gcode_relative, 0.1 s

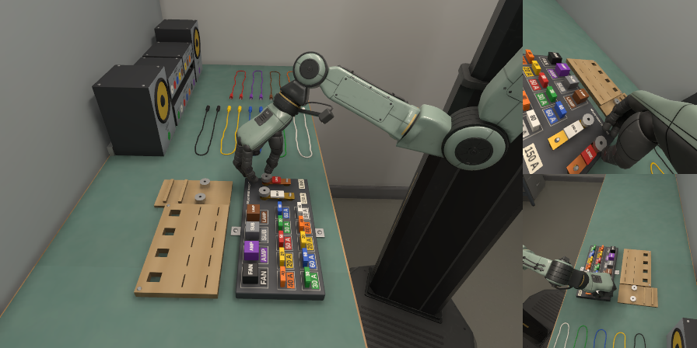R 159 -509 55, 0 0 -100, 71 -70 0, 24, tips 11 31 149, 31 74 150, 8 74 150, -13 48 80. Base. Camera 693 -286 525, -72 -29 -63, -39 92 2

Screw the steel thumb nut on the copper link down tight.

G91 G1 X-3.0 Y4.7 Z0.9 A0.2 B0.0 C1.8 S21.4
M100 (thumb) 0.7 -2.1 -0.2
M100 (index) 0.0 2.4 0.0
M100 (middle) -0.3 3.1 -0.1
